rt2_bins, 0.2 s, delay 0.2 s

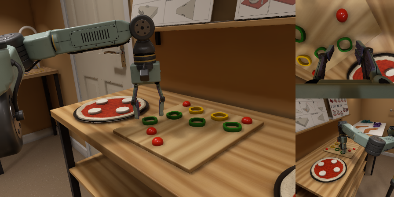R 595 258 49, 0 0 -100, -91 42 0, 61. Base. Camera 344 -388 300, 35 89 -29, 92 -38 -8

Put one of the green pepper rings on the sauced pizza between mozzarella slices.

0 128 128 125 128 128 128 159 128 128 128
